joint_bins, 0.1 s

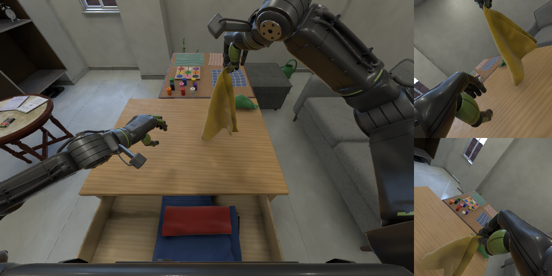R joints 89 30 -60 103 54 -87 50, 553 -64 1117, 25 7 -96, 93 25 26, 0, tips 14 44 122, 22 51 126, 4 45 124, -13 47 121, -28 49 110. L joints 31 64 -41 137 28 -52 47, 450 168 929, 41 -19 -90, -81 38 -45, 40, tips 15 -19 124, 21 -74 125, 4 -75 125, -12 -75 122, -28 -76 109. Torso joints 370. Base. Head 0 50. Camera 99 1 1334, 64 0 -77, 0 -100 0

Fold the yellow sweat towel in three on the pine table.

128 128 128 128 128 128 128 0 128 128 128 128 128 128 128 128 128 128 128 128 128 128 128 128 128 128 128 128 128 128 106 128 128 128 128 128 128 128 128 128 128 128 128 128 128 128 128 128 128 128 128 128
